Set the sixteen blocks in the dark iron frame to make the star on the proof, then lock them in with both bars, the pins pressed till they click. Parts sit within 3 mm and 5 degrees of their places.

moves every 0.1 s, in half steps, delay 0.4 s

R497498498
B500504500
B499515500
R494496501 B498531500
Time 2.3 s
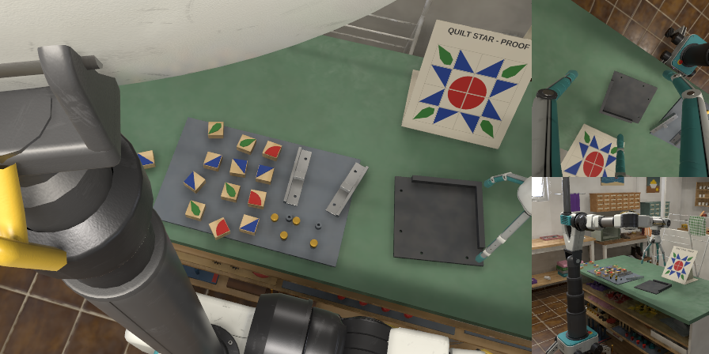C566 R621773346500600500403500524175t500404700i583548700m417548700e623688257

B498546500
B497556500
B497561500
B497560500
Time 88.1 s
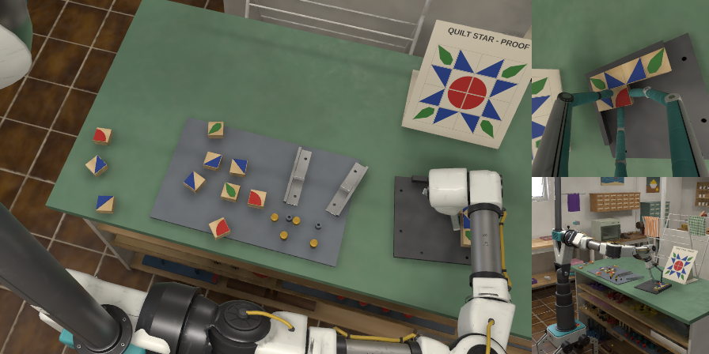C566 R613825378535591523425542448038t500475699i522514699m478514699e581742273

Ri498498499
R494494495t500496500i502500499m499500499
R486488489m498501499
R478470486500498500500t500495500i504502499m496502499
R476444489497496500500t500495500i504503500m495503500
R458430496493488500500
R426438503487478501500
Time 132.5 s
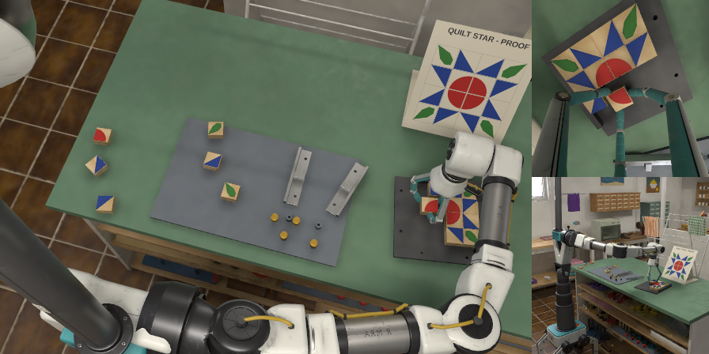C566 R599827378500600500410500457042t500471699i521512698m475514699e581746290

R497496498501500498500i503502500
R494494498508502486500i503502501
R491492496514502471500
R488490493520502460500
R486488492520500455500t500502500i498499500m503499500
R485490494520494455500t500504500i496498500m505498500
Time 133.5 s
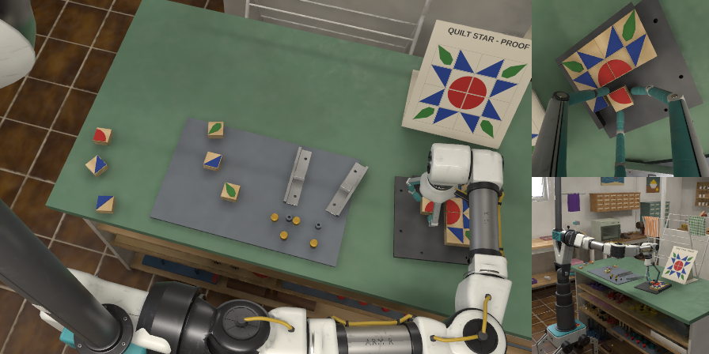C566 R599826378519598509411521459049t500469699i526515700m473515700e581744282

R523500502t500504499i495497499m505497499
R516498505t500498501i503502501m496502501
R510498503m496502501
Ri503501501
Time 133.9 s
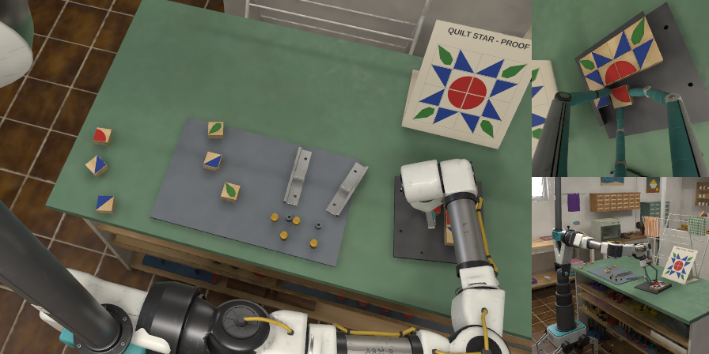C566 R600825378535592520420540455040t500473699i522513699m478513699e581741275

Rm498500500
Ri500499500m499499500
R498496499
Ri499498500m501499500
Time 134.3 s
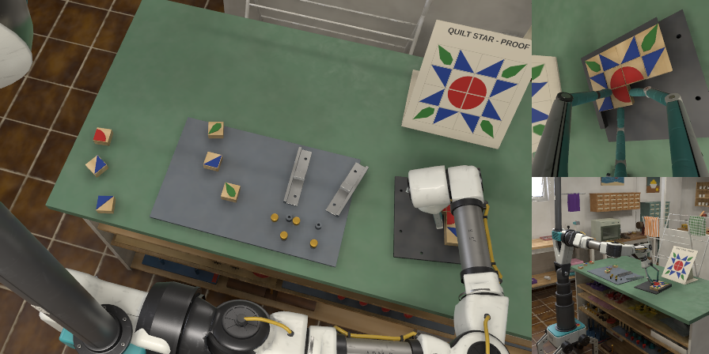C566 R603825379534591524425542448040t500474699i523514700m478514699e581741274

hold
Ri498498500m502499500
Ri498498499
R497496500m502498500
Ri497498499m503498500
hold
Rm503498499
hold
Ri496497499
hold
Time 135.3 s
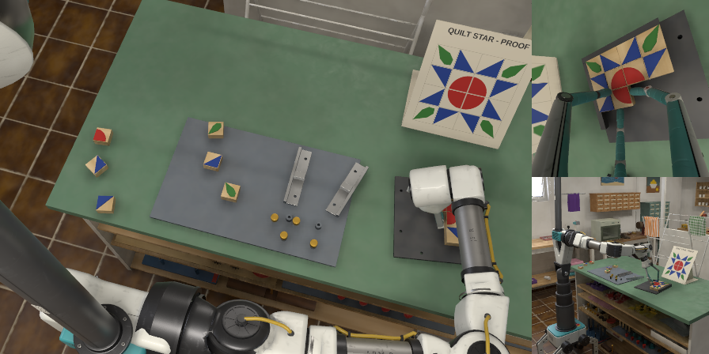C566 R604825379534591524425542449041t500474700i524514700m477514700e581741274

R494492495t500497500i499499499m500499499
R486488489m499500499
R479468487t500495500i501501499m497501499
R476442489497498500500t500495500i505503500m494503500
R455428497496498502500i506504501m495503501
R418438504494496505500t500498500
R382460508491496508500
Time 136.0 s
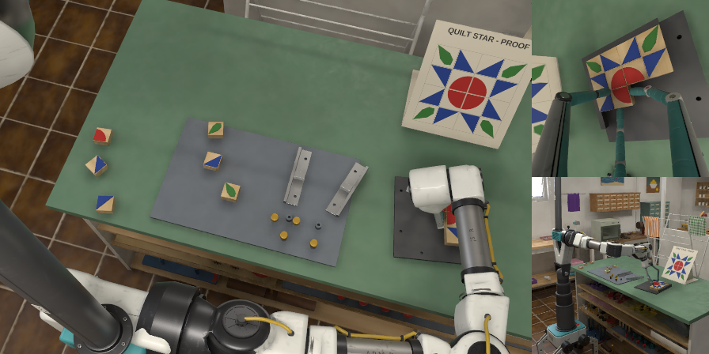C566 R603825379534591524425542449042t500472700i524513699m477513699e581741273

R362476512490494510500
R355488512490494510500
R352494513490494510500e502514561
R350496511490494510500
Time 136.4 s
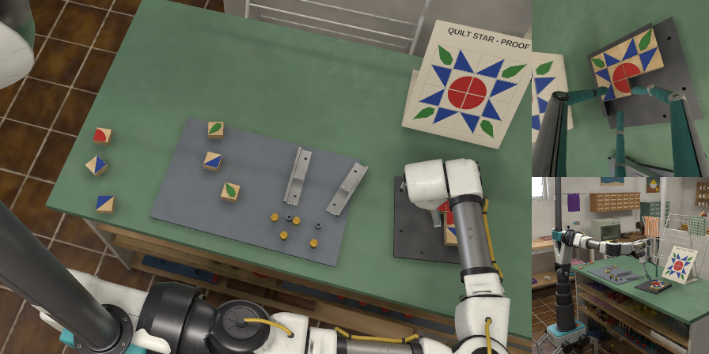C566 R597816378533591523425541447054t500467700i529517700m471516700e581739272

R350496511489494512500
R350496511489494512500
R352496513489494512500
R352496513490494510500
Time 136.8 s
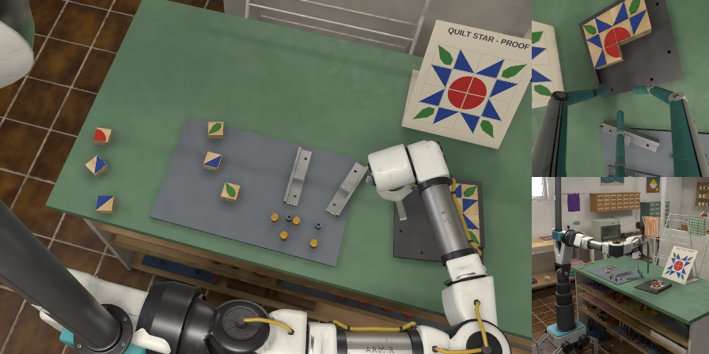C566 R577813379528594520425535443055t500466700i529517700m471517700e581742281

R352498513490494510500e480520597
R350498511492494511500
R351498510491494513500
R353496511492494511500
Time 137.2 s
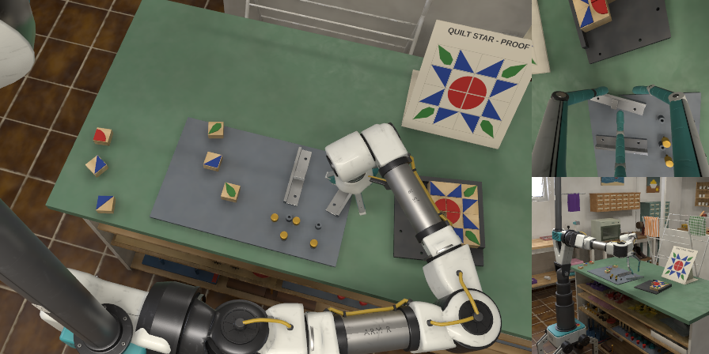C566 R550813381521597515426526439055t500466700i529517700m471517700e580745294

R351496510491494513500
R350496511492494511500
R350498511492494511500
R355498512492492511500
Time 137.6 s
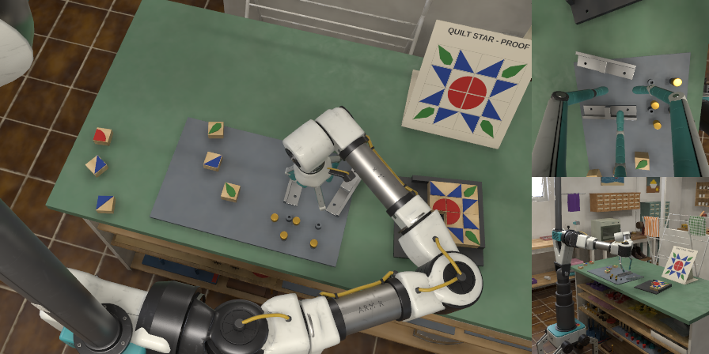C566 R526814383515598511426519435055t500466700i529517700m471517700e576748312

R359498513492492511500e431518593
R374500509492494511500
R395506507492494511500
R428512504
